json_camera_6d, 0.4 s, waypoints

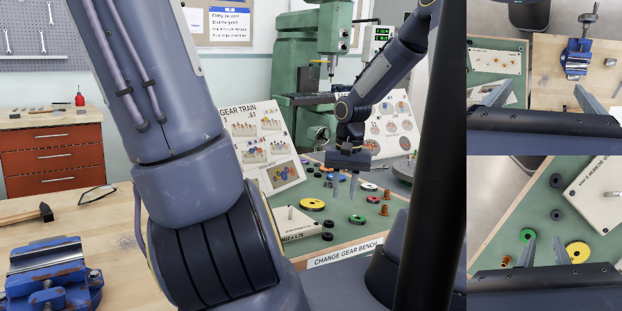R 292 100 946, -1 96 29, -96 -9 26, 31. L -160 -151 606, -1 96 29, -90 12 -43, 110. Base. Camera 449, 1 -96 -29
{"right": {"position": [0.292, 0.100, 0.946], "rotation": [-0.278, 0.274, -0.921, -0.960, -0.087, 0.265], "gripper": 0.031}, "left": {"position": [-0.160, -0.151, 0.606], "rotation": [0.446, 0.260, -0.857, -0.895, 0.121, -0.429], "gripper": 0.110}, "base": [0.000, 0.000, 0.000]}

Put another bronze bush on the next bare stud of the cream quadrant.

{"right": {"position": [0.429, 0.114, 1.000], "rotation": [-0.305, 0.272, -0.913, -0.952, -0.096, 0.290], "gripper": 0.031}, "left": {"position": [-0.160, -0.151, 0.606], "rotation": [0.446, 0.261, -0.856, -0.895, 0.121, -0.429], "gripper": 0.110}, "base": [0.000, 0.000, 0.000]}
